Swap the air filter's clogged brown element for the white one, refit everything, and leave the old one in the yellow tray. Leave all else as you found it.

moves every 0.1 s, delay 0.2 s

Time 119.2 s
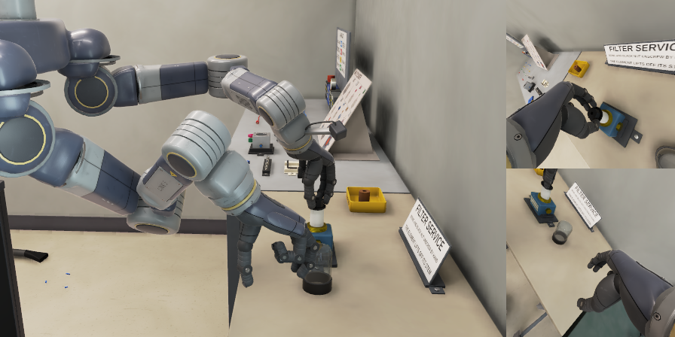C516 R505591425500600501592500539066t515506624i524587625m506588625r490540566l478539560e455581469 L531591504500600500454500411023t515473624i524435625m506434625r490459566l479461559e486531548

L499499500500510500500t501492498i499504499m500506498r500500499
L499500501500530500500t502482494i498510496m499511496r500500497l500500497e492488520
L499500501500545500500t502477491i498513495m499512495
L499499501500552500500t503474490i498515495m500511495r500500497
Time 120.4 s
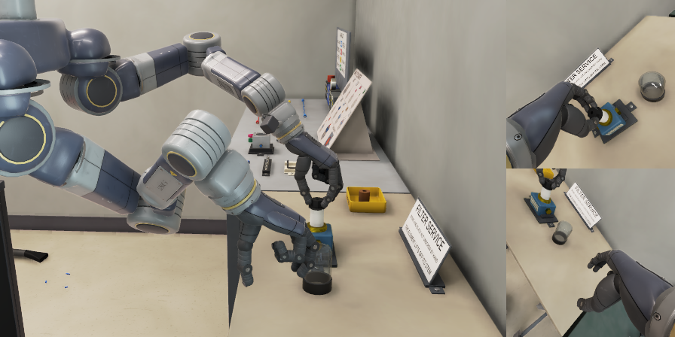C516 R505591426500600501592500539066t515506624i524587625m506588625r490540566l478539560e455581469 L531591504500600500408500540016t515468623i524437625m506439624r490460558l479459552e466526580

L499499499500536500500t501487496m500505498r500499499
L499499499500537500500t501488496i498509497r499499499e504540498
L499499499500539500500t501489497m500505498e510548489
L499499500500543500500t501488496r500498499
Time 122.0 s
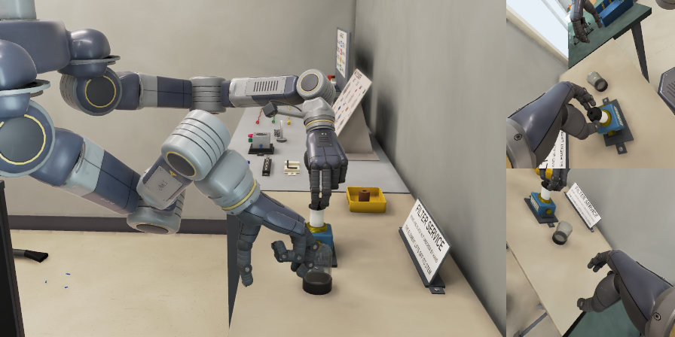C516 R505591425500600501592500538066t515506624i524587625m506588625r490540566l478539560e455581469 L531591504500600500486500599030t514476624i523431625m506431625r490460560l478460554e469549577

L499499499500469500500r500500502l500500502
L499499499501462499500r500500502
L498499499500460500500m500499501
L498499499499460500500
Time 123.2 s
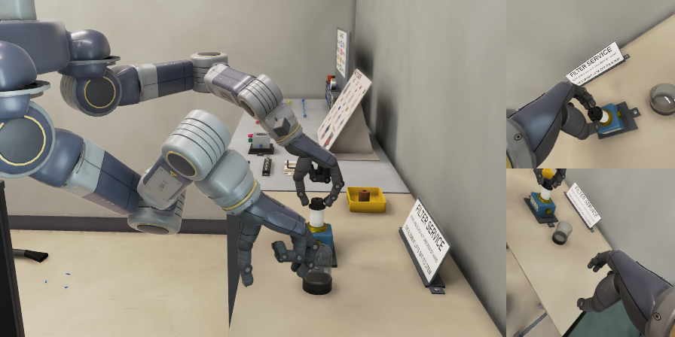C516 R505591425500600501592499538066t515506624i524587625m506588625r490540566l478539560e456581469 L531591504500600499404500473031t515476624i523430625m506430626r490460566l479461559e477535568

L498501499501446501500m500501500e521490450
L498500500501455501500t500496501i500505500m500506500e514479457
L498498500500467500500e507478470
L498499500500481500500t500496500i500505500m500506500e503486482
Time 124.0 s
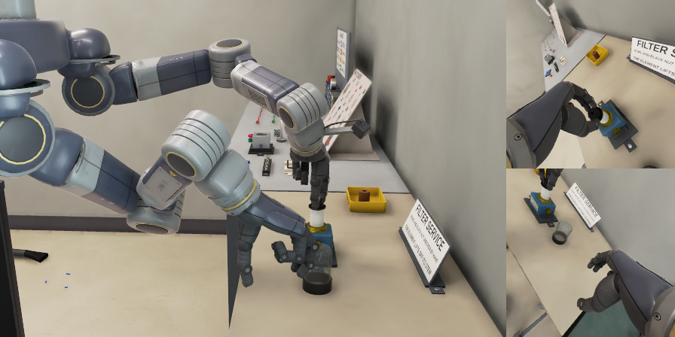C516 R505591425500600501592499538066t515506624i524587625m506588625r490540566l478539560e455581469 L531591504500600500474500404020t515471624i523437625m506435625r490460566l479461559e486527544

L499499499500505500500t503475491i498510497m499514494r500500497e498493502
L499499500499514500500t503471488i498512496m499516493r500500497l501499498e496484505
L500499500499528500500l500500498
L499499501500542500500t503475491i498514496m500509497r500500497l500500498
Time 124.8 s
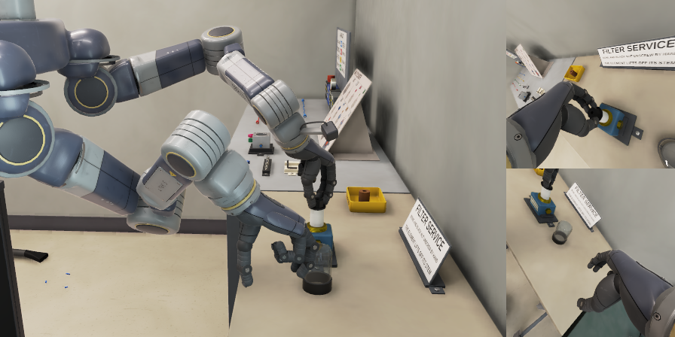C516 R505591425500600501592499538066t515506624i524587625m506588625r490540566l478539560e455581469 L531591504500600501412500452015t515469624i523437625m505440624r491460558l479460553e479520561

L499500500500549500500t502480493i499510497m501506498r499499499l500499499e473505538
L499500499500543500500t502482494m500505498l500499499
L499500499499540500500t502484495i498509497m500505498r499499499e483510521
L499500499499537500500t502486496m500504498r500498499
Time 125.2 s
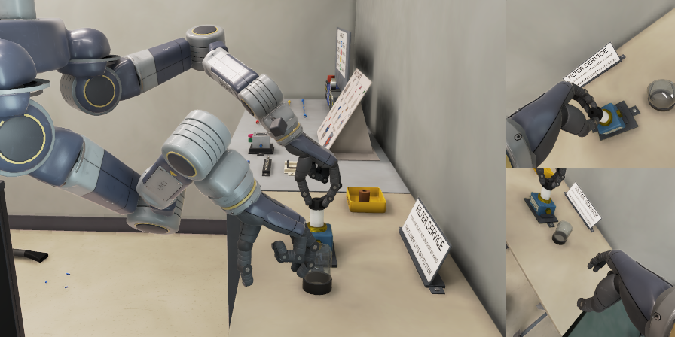C516 R505591426500600501592500539066t515506624i524587625m506588625r490540566l478539560e455581469 L531591504500600501403500523016t515468624i524437625m506439625r490459557l478458551e468521577

L499500499500535500500
L498499499500535500500t502486496i499508498
L498499499500537499500m500504499e502545503
L499499498500540499500e508558493
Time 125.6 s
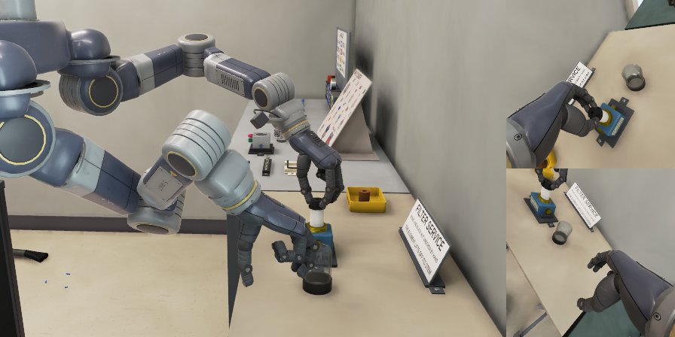C516 R505591426500600501592500538066t515506624i524587625m506588625r490540566l478539560e456581469 L531591504500600500423500564016t515469624i524437625m506439624r490457556l478458551e464530583

L498500499500543500500e515550482
L498500499501548500500
L498500499501549500500t501490497i499506498m500503499
L498500499500539500500t500497499i500502499m500501499
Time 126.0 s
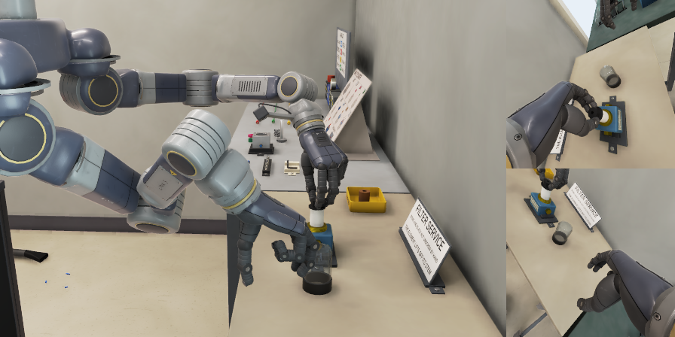C516 R505591426500600500592500538066t515506624i524587625m506588625r490540566l478539560e455581469 L531591504500600500483500599016t515468624i524436625m506438625r490457556l478458551e469549577

L497500499500524500500t500501500i500499500m500499500e515494481
L497499500501503499500t500502500i500497500m500498500
L498499500501483499500t501503500i500496500m500496500
L499500500501465500500t501504500i500495500m500495500
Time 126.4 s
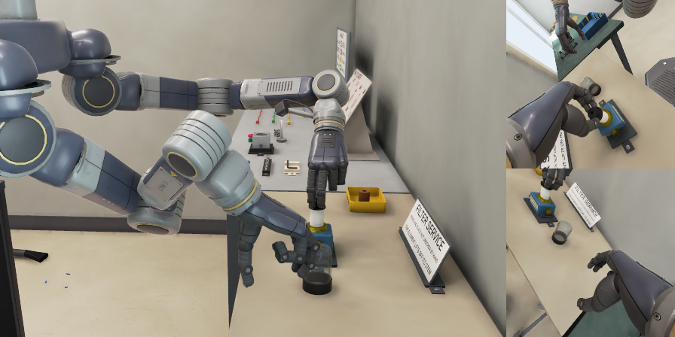C516 R505591425500600501592500538066t515506624i524587625m506588625r490540566l478539560e455581469 L531591503500600499521501598020t515471624i524436625m506437625r490457556l478458551e475548570

L499500500500454500500t500505500m500494500r500501502l500501501e477496528
L499499500500452500500t500503500r500502506l501502505
L499498499500455500500r500501504l500502504
L499499498500458499500i499500500r500503504l501502504
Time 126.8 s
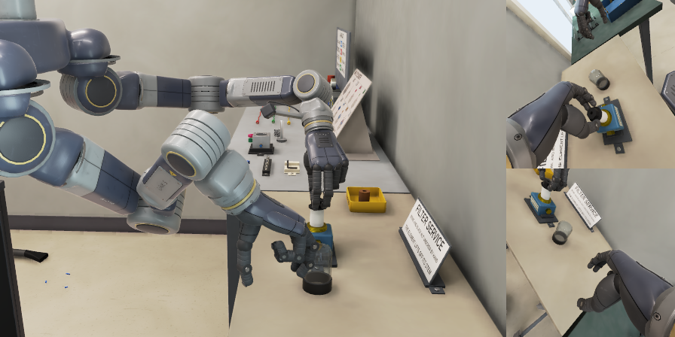C516 R505591426500600501592499538066t515506624i524587625m506588625r490540566l478539560e455581469 L531592504500600501468499595030t515476624i524431625m506431625r490458557l478459552e466546580

L499500499499460499500r500502504l500501504
Re500500499 L499499499499460500500e504485497
L499499499500459500500
L499499498500458500500r500499501l501500501
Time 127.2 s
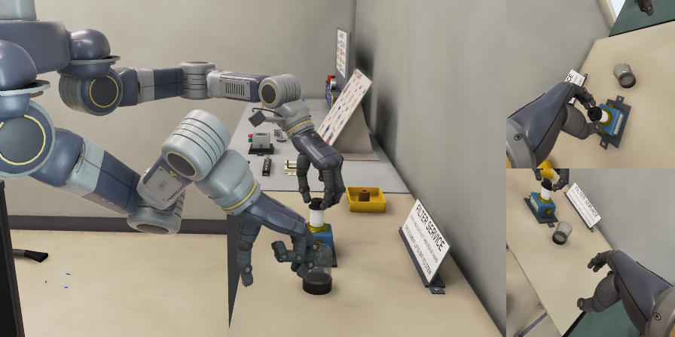C516 R505591425500600501592499538066t515506624i524587625m506588625r490540566l478539560e455581469 L531592504500600500419500558031t515476624i523430625m506430625r490461564l478461558e464539583

L500499499500455500500r500499501e522492477
L500499499500450500500r500499501
L500499499500447500500r500500501e531497459
L500499499500446500500
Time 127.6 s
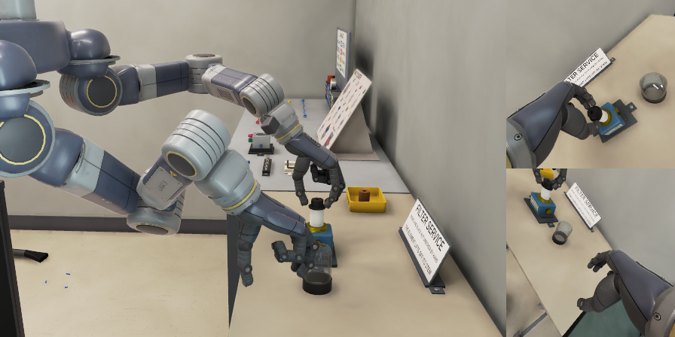C516 R505591426500600500592500539066t515506624i524587625m506588625r490540566l478539560e456581469 L531592504500600500400500497032t515476624i523430625m506430625r490460565l479461559e473535573

L499499499501446500500t500496500i500504500m500504500e527504451
L497500499501446501500e522496451
L498500499501453501500t499496500i500504500m500504500e515484458
L499499500500465500500t499496500i500504500m500504500e509481468
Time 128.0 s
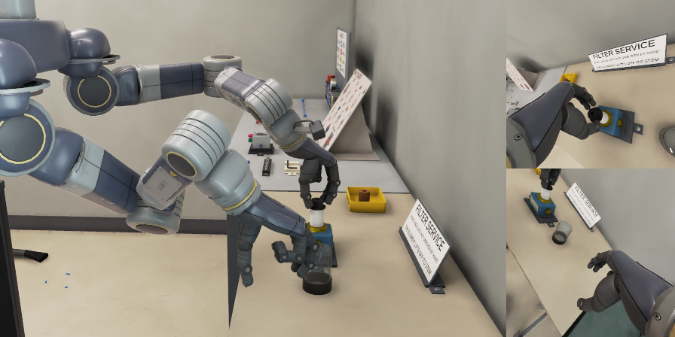C516 R505591425500600501592500538066t515506624i524587625m506588625r490540566l478539560e455581469 L531591504500600500432500427027t516475624i523433625m506432625r490460566l479461559e484535554

L499498500500482500500i500504500m500504500e503480482
L498499500500503500500t500501500i501500500m500499500e498478496
L498500500500523500500t502485496i499506498m500507497r500500499l500499499e493479512
L499500501500540501500t504470488i498514495m499513494r500500497l500500498
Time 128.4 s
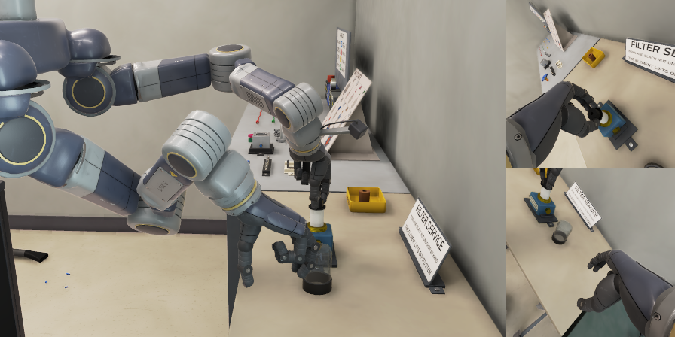C516 R505591425500600501592499538066t515506624i524587625m506588625r490540566l478539560e455581469 L531591503500600500467500406021t515472624i524437625m506435625r490460566l479461559e486526546

L499499501500549501500t505460479i497520491m499519491l500500497
L499499501500553500500t504462481m499517492r500500497l501500497
L499499501499554500500t502464482i496521492m499517492r500500497
L499499501499554500500t501466484i496519493m499516493r500500497l501499498e471503546
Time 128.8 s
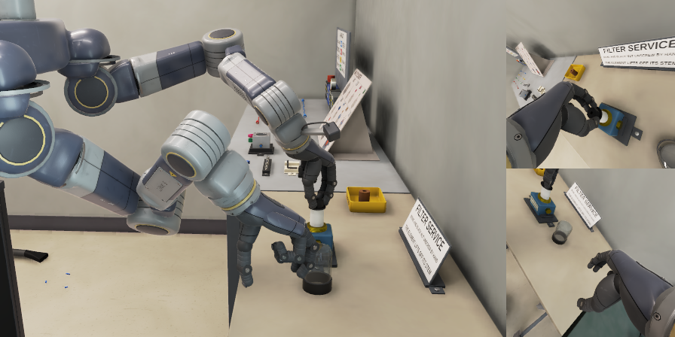C516 R505591425500600501592499538066t515506624i524587625m506588625r490540566l478539560e455581469 L531592503499600500419500441015t517468623i525437625m506438624r490460563l479461557e479522561

L499499501500551500500t500470487i497518493m501514494r500500497l500500498
L499499501500545499500t499475490i498514495m501511496l500500498e477507529
L499500500499541500500t498480493i498512496m501509497r500499497l500500498
L500499500499539500500t497485495i498509497m500507497l500499498
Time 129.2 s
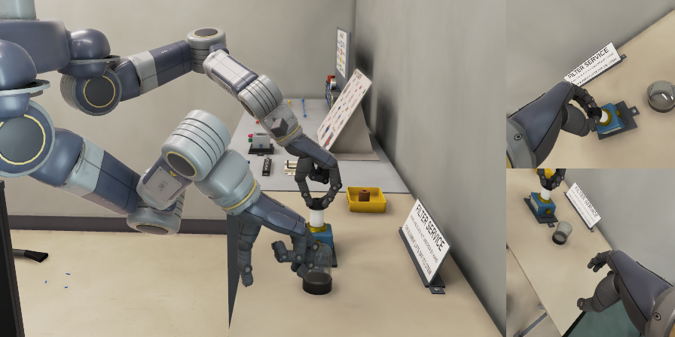C516 R505591425500600501592499538066t515506624i524587625m506588625r490540566l478539560e455581469 L530592504499600501401499514015t517467624i525437625m506437624r491460559l479461554e468523577

L500499500500537500500t497487496i498508498m500506498
L500499500500536499500t497488496r499499499l500499499
L500499500499538499500t497486495i498508497l500499499e501545502
L500499500499541500500t498484495i498509497m500508497r499499499e507558492
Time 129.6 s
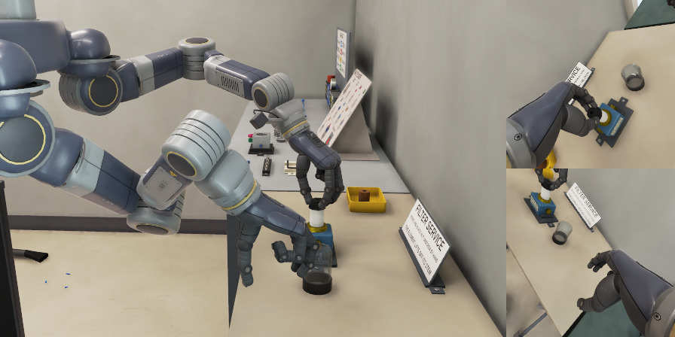C516 R505591425500600501592499538066t515506624i524587625m506588625r490540566l478539560e455581469 L531592503500600501424499565016t516468624i524437625m506437625r491459557l479460552e464532583

L500499500500544500500t498482494i498510497m500509497r500498499e515552480
L500500500500548500500t499479492i498512496m500510496l500499500
L500500500500548500500t499486496i499508498m500507498r500499500
L500499499500538500500t500497499i500502499m500502499r500501500l500501500
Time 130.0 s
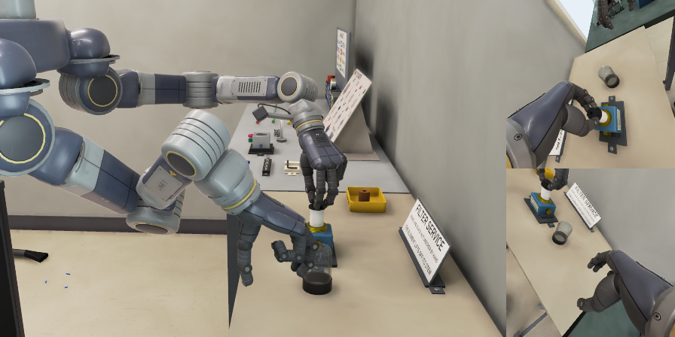C516 R505591426500600500592499538066t515506624i524587625m506588625r490540566l478539560e455581469 L531592504500600500476500597016t515468624i524438625m506437625r490458556l478459551e469551576

L499499499500522500500t500501500i500499500m500499500l500501500
L499499499500501500500t500502500i500497500m500497500
L499500500500482500500t499503500i500496500m500496500e490502513
L498500500500464500500t499504500i500494500m500495500r500500501l501500501
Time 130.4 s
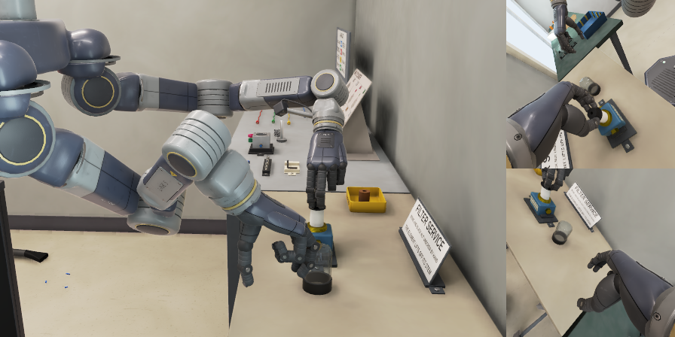C516 R505591425500600501592500538066t515506624i524587625m506588625r490540566l478539560e455581469 L531592504500600500520500598019t516471624i524437625m506436625r490458556l478459551e475551569

L498499500500453500500t499504500r500501502l501500503e476497529
L499499499500453500500r500501506l500501503
L499499499499456500500l500502505
L499499499499458500500l500500503
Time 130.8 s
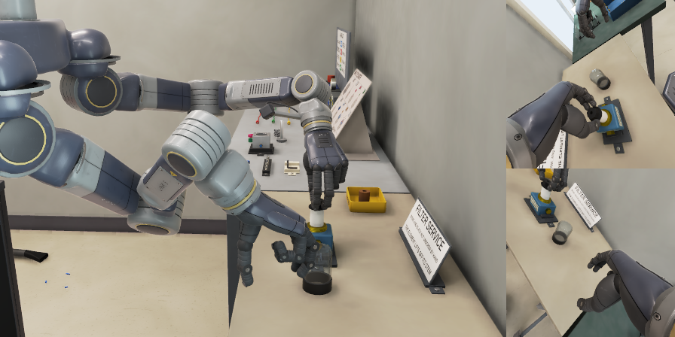C516 R505591426500600501592499538066t515506624i524587625m506588625r490540566l478539560e456581469 L531592504500600501466499594029t515475624i524431625m506431625r490459558l478459553e466549580

L499499499500458500500r500500502l500500503
L499499498500458500500r500500502l501500502
L499499498500457500500r500500502
L499499499500456500500r500500502l501500501
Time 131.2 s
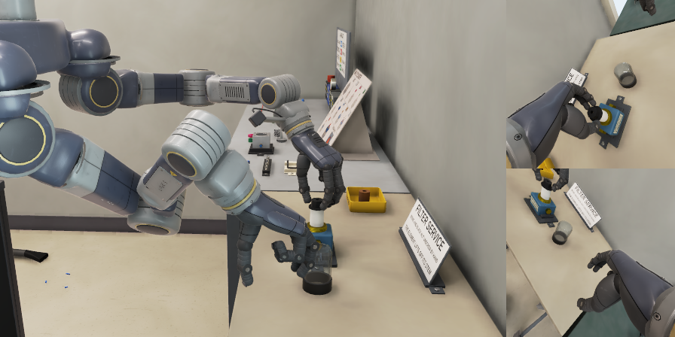C516 R505591426500600501592500538066t515506624i524587625m506588625r490540566l478539560e456581469 L531592504500600501413500549030t515476624i524430625m506431625r490459563l478460558e465543582

L500499499500453500500r500500502l500500501
L500499499500449500500e529495466
L500499499500446500500l500501501
L500499500500446500500
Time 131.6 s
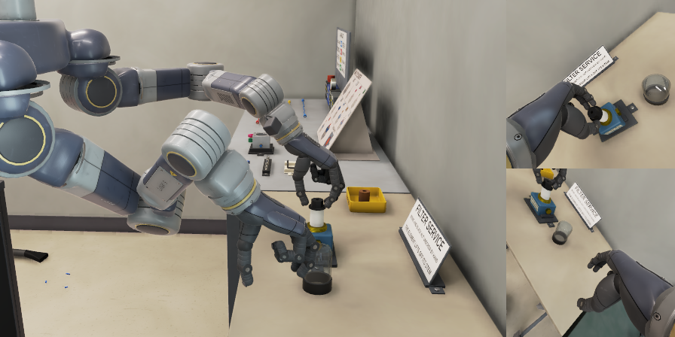C516 R505591426500600500592500538066t515506624i524587625m506588625r490540566l478539560e456581469 L531592504500600500402500482030t515476624i524430625m506431625r490460566l478460559e474540572

L498500499501446500500e526495451
L498501499501446501500t500499500i500502500m501501500e521477451
L498499500501455501500t500496500i500505500m501504500e514473460
L498498500500469500500i500505500e507477473
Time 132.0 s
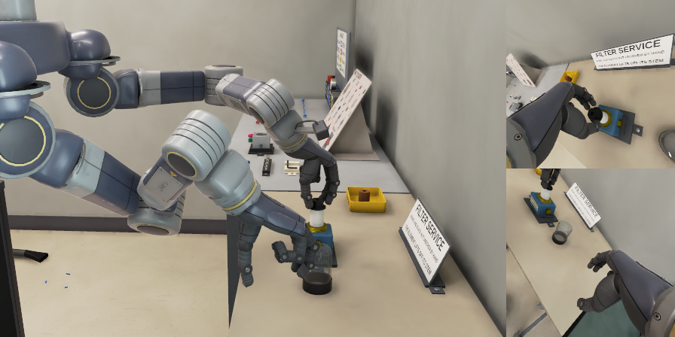C516 R505591425500600500592500538066t515506624i524587625m506588625r490540566l478539560e456581469 L531592503500600500436500423030t515476624i524430625m506431625r490460566l479461560e485536552

L498499500500483500500t500496500i500505500m500504500
L499499500t500496500i500504500m500504500
Lt500499500i500501500m500502500e501498496
Lt501482494i498509497m499507497r500500499l500499499
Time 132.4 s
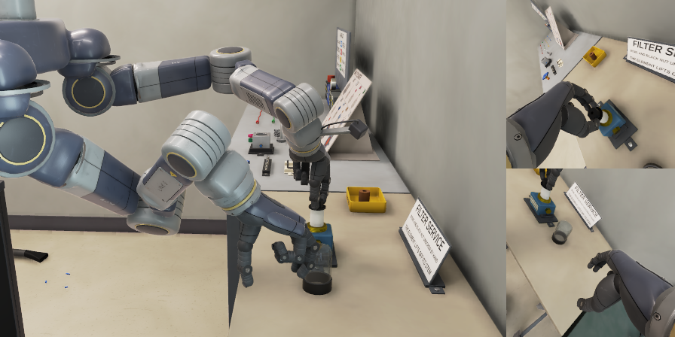C516 R505591425500600501592499538066t515506624i524587625m506588625r490540566l478539560e455581469 L531592504500600500472500404021t515472624i524436626m507435625r490460566l479461560e487531545

L499500500500500500500t504467486i497516494m499514494r500500497l501500497
Lt504465484i497518493m499515493l501499497
L499499501500506500500i497519493m499515493r500500497e498491503
L499500501500515500500t504468486i497518493m499514494r500500497l501500498e496484507
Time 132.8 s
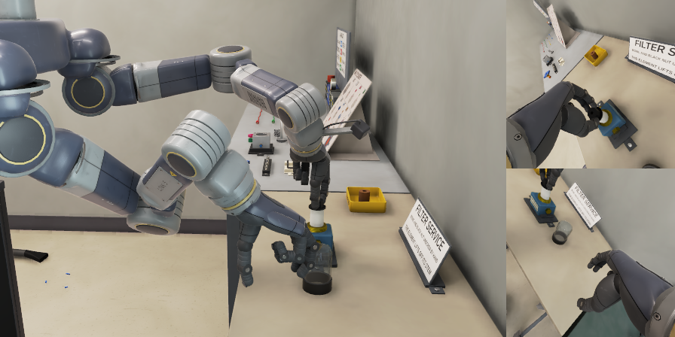C516 R505591425500600501592499538066t515506624i524587625m506588625r490540566l478539560e455581469 L531592503500600500472500404016t515469624i524438625m506438624r490460564l479461558e487530545

L499500501500529500500t503471488i498517494m500512495l500500498
L499500501499544501500t503475491i499513496m500510496r500500497l500500498
L499500501499551501500t502479493i499511497m500508497l500500498
L499500500500553500500t501483495i498508498m500506498r500499497l500499498
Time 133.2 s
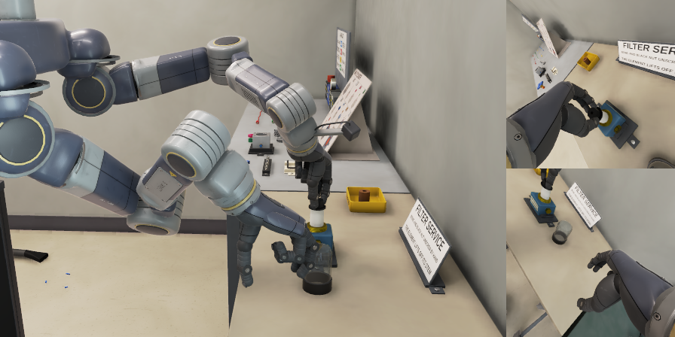C516 R505591425500600501592499538066t515506624i524587625m506588625r490540566l478539560e455581469 L531592503500600501443501418016t515469624i524438625m506439624r490460561l479460555e483524553

L499500500500554500500t501487496i498506498m500504498l500499498e474499544
L499500500499553500500t501491498i499505499m500502499r500499498l500499498
L499500500499549500500t500492498i499505499e473505536
L499500499499544500500t500489497i499507498m500503499r499499499l500499499
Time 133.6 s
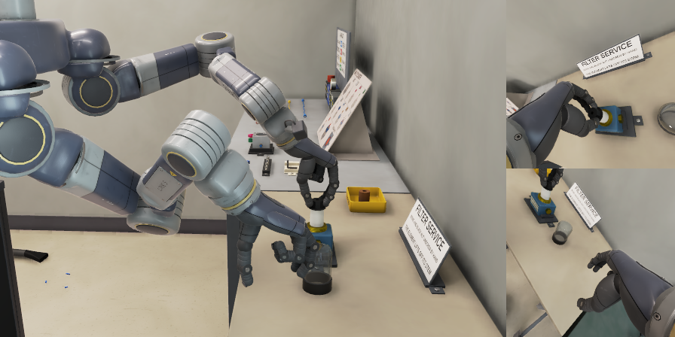C516 R505591425500600501592499538066t515506624i524587625m506588625r490540566l478539560e455581469 L531592504500600501401500483017t515470624i524438626m506438625r490459557l479459552e472524572

L499500499500541500500t500486496i498509497m500505498
L499500499499538500500m500506498r499499499
L499500500499536500500t501484495r500499499e493519509
L499500500500536500500i499510497
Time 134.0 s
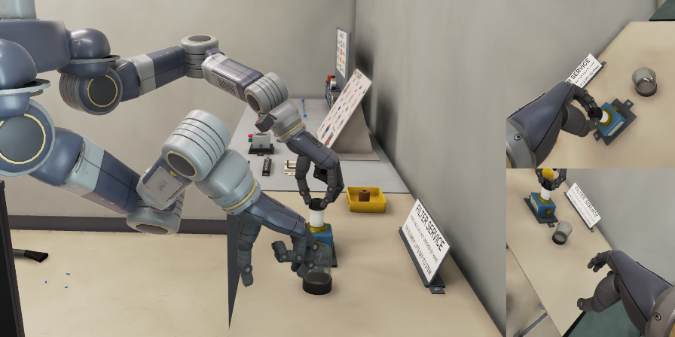C516 R505591426500600501592500538066t515506624i524587625m506588625r490540566l478539560e455581469 L531592504500600501411499546017t515470624i524437626m506438625r490458556l478458551e465529582

L499499499500537499500t502484495m499507497e504539498
L499499499500539499500e509551490
L499500499500542500500t501488497i498508497m500505498e515546480
L498500499500547500500t501489497i498507497m500504498
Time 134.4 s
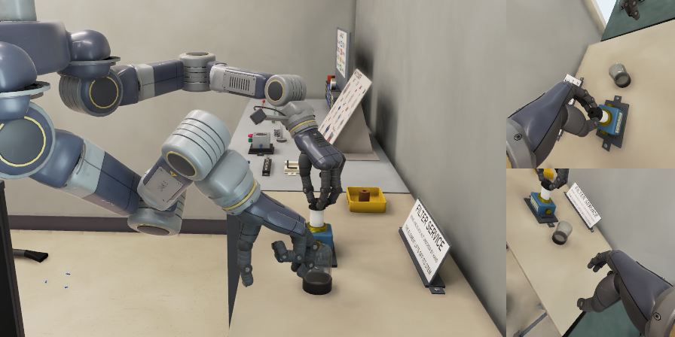C516 R505591425500600501592499538066t515506624i524587625m506588625r490540566l478539560e455581469 L531591504500600500448500585017t515470624i524438626m506438625r490457556l478458551e465544581

L498500499500547500500t501493498i499504498m500502499
L498500499501537500500t500499500i500501500m500501500
L498499499501520499500t500501500i501499501m500499500
L498499500500498499500t500502500i501498500m500497500e500498501
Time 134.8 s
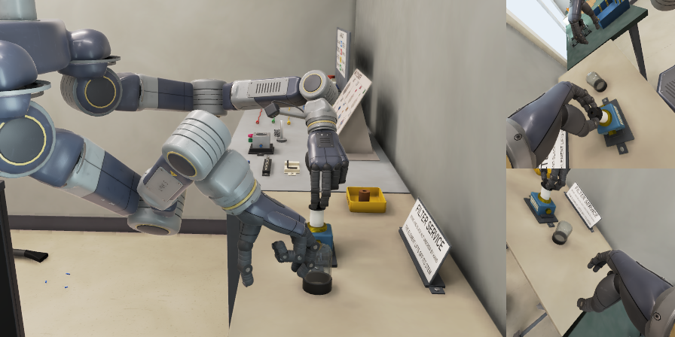C516 R505591425500600501592500538066t515506624i524587625m506588625r490540566l478539560e456581469 L531592504499600499511501599018t515470624i524437625m506438624r490457556l478458551e475551569

L499500500500479500500t500502500i500496500m500496500e488500516
L499500501501462500500t500504500i500493500m500495500r500501501l500501501
L499500500501453500500t500503500r500501502
L498499499500453499500i500497500m500497501r500502506l501502505e479491524
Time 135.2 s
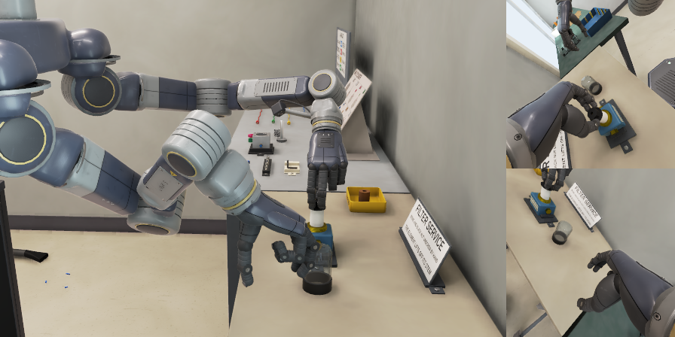C516 R505591425500600501592499538066t515506624i524587625m506588625r490540566l478539560e455581469 L531592504500600500500500600024t515473624i524434626m506434625r490457556l478458551e471550575

L498499499499457499500r500501504l501501503
L499499499499459500500i499500500l501501505
L499499499499459500500r500500502l500501504
L499499498500460500500
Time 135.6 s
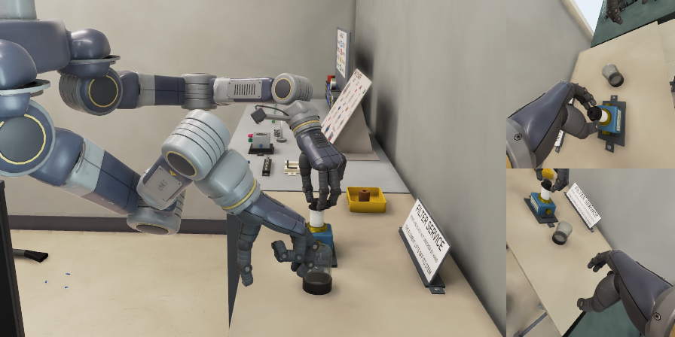C516 R505591426500600501592499538066t515506624i524587625m506588625r490540566l478539560e455581469 L531592504500600500437500578031t515476624i524430626m506430626r490459561l479460555e464545583

L499499499500458500500r500500502
L500499499500455500500r500500502l501500501
L500499499500452500500r500500502
L500499499500448500500r500500502e531495462
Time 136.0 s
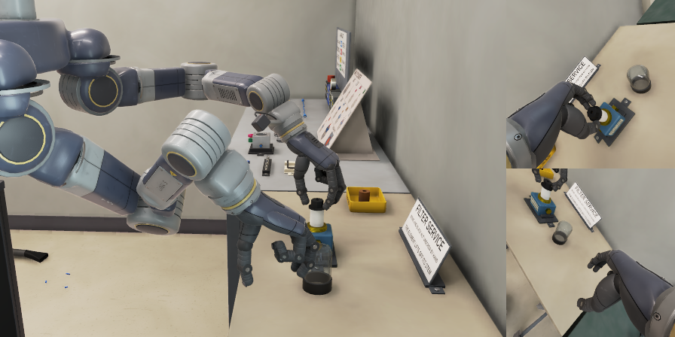C516 R505591426500600501592500538066t515506624i524587625m506588625r490540566l478539560e455581469 L530592504500600500404500527031t515476624i523430626m506430626r490459563l478461559e468540579

L500499499500445500500r500500502
L499499499501444500500e530500452
L498500499501444501500t500495500i500506500m500506500e526498450
L498500499501444501500e521482449
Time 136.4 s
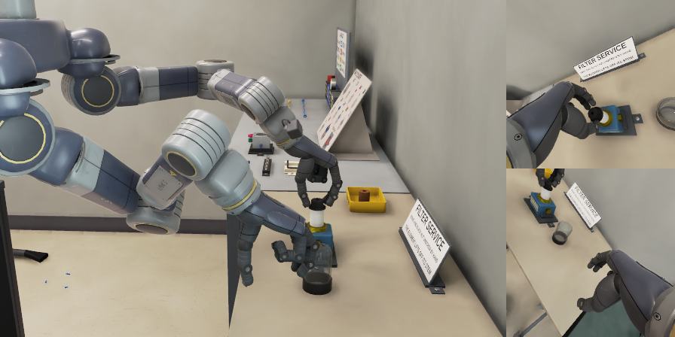C516 R505591425500600501592500538066t515506624i524587625m506588625r490540566l478539560e455581469 L531592504501600499418500443031t515476624i523430626m506430626r490460566l479461559e480539562

L498500500501449501500t500495500i500506500m500506500e514472456
L498499500500462500500t500498500i500502500m500501500e508477467
L499498499500480500500t502487496i499507498m500507497r500500499e503485481
L500499500500501500500t504471489i498514495m499514493r500500497l500500498
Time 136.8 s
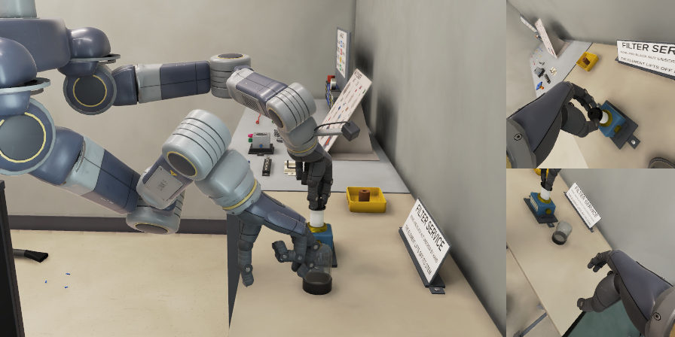C516 R505591425500600501592500538066t515506624i524587625m506588625r490540566l478539560e455581469 L531592504500600500470500404021t514472625i524436626m506436626r490460566l479461559e487531544

L500499500500521500500t505465484i498517493m499519491l501500497e495490514
L500499500499540500500t505468486i498515494m500517491r500500497
L500499500499551500500t505469487i498516494m500518492r500500497l501499497e485486538
L500499500500555500500t505471488i497514495m500517492r500500497
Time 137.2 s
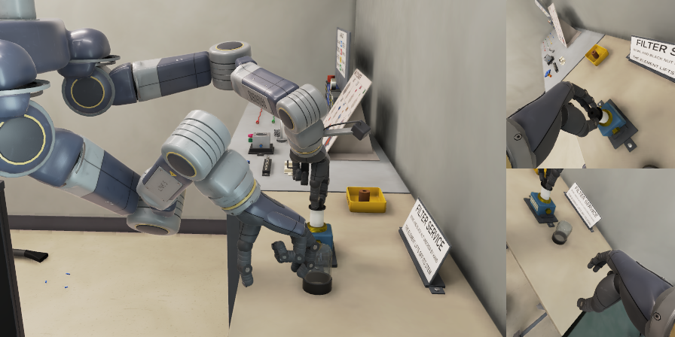C516 R505591425500600501592499538066t515506624i524587625m506588625r490540566l478539560e455581469 L531592504500600500452500413017t514469624i524438625m506436626r490460563l479461557e485526549

L500499499500556500500t505475490i497512496m500515494r500500497l500500498e475493548
L499499499499556500500t504479493i498510497m500512495r500500497l500500498
L499499499499554500500t503482494i499509497m500511496l500500498e471502542
L499499498499548500500t502485495i499508497m500510496r500499498l500499498
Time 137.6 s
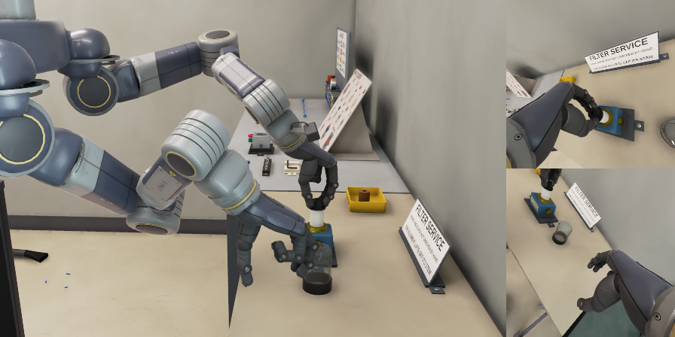C516 R505591425500600501592499538066t515506624i524587625m506588625r490540566l478539560e455581469 L531592504500600501406500467017t515469624i523438625m506436626r490460560l479461554e475523569

L498500498500543500500t502487496i499507498m500509497
L498500498500540500500r499499498l500499499e485511518
L498499498499537500500t502483495i498509497m499511495r499499499l500499499
L498499498499535500500t502481494i498510497m499512495
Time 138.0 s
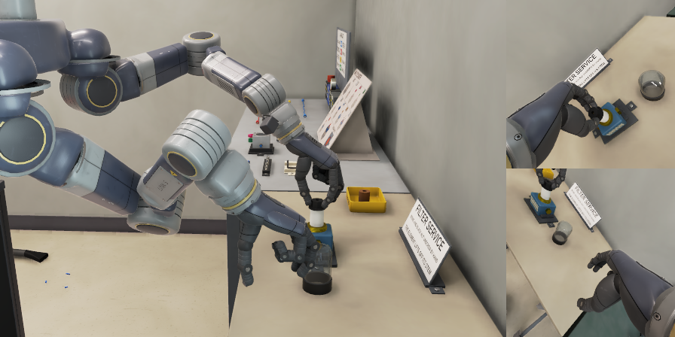C516 R505591426500600501592500538066t515506624i524587625m506588625r490540566l478539560e455581469 L531592504500600501406500535018t515469624i524437625m506436626r491459557l479460552e466525580

L498499498500536500500t502480494i498511497r500498499
L498499498500537500500t502480493m500513494l500499500e505544497
L498499498500538500500t502481494e510550489
L497499499501543500500t502483495i498510497m500512495e516546478
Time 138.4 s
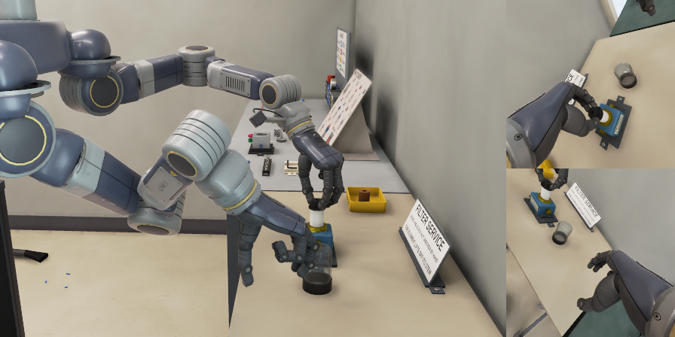C516 R505591426500600501592500538066t515506624i524587625m506588625r490540566l478539560e455581469 L531592504500600500438500578017t515469624i524437626m506436626r490457556l478459551e464539583

L497499499501550500500t502484495i498509497m500511495
L497499499500547500500t501492498i499505499m500506498
L497499499500535500500t501500500i501500500m500501500
Lt501501500i500498500m500498500
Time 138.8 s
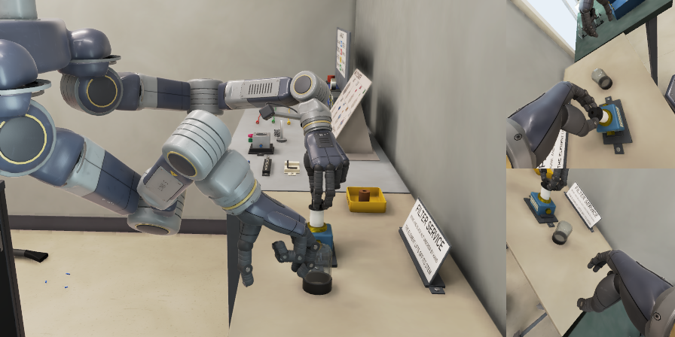C516 R505591425500600501592500538066t515506624i524587625m506588625r490540566l478539560e455581469 L531592504500600499499501600018t514469624i523438626m506436626r490457556l478458551e473552572

L498499500502496500500t501502500i500497500m500497500
L498500501502477500500t501502500i500496500m500495500e488499517
L499500500501461500500t501504500i500494500m500495500r500501502l500501501
L500499500500454499500r500500504l501502505
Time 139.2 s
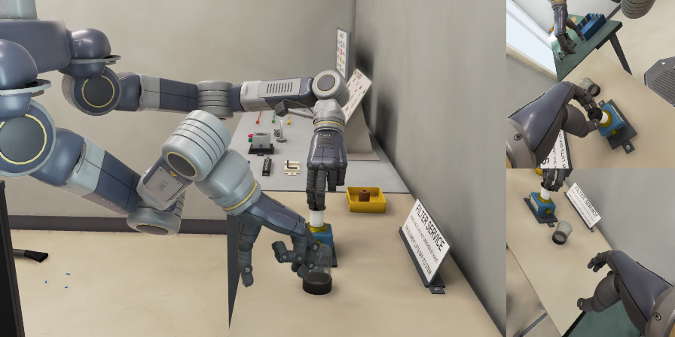C516 R505591425500600501592499539066t515506624i524587625m506588625r490540566l478539560e455581469 L531592503499600500512500599023t514473624i524435626m506434626r490457556l478458551e473551572

L499499500500454499500m501499499r500501505l500501503e480491523
L499499499500455500500r500501503l501501505
L499499498500457500500r500503504
L499499498500459500500l501501504e500488502
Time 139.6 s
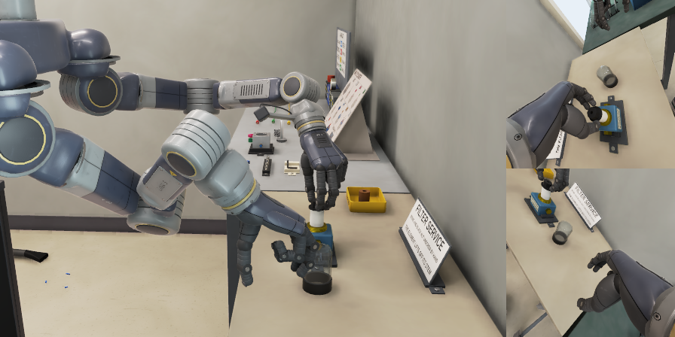C516 R505591426500600501592499538066t515506624i524587625m506588625r490540566l478539560e455581469 L531592504500600501448499586031t515476624i524430626m506430626r490458560l478460555e464548582

L499499499499459500500r500501503
L499500499499458500500r500500502
L499499499500456500500
L500499499501452500500r500500501e526493473
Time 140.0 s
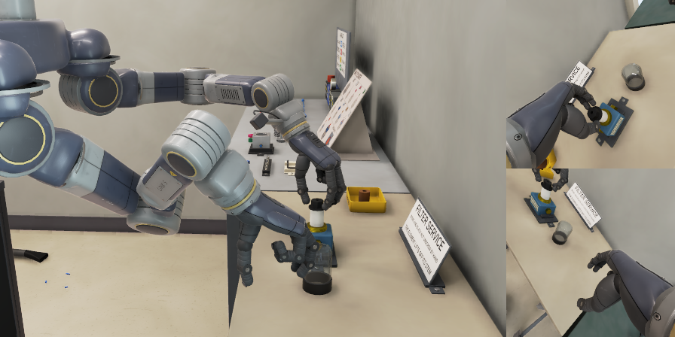C516 R505591425500600501592500538066t515506624i524587625m506588625r490540566l478539560e455581468 L530592504499600500408500540031t515476624i524430626m507430625r490460564l479461559e466543581

L500499499501450500500e530493464
L500499499500449500500
L499499499500448500500e528501454
L498500499501448501500e525494453
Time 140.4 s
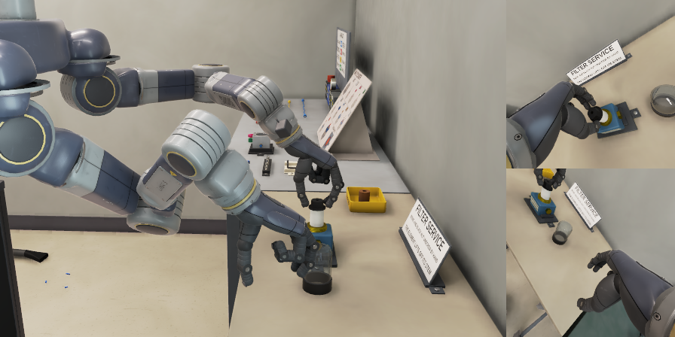C516 R505591425500600501592500538066t515506624i524587625m506588625r490540566l478539560e455581469 L531592504500600499408500462031t515476624i524430626m507430625r490460566l479461559e477541567

Re501500500 L498500500501453501500t500493500i500508500m500507500e519482457
L499499500501465500500t501495500i500505500m500504500e512476468
L499498500501478500500t502484496i499509498m499507498r500499499l500500499e506480480
Lt500501500i500506500m500505500r500499500l500500501
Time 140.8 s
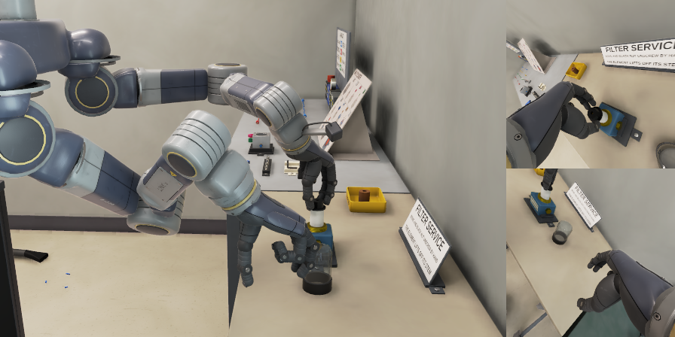C516 R505591425500600501592500538066t515506624i524587625m506588625r490540566l478539560e455581469 L531592504500600500447500415024t515473624i524434626m507434625r490460566l479461559e485535551

Lt501492498i499505499m500505499l500501500
Lt502475491i498512496m499513495r500500498l500500498
Lt504465485i497516493m499516492r500500497l501500497
Lt503469487i498513495m499515493r500500497
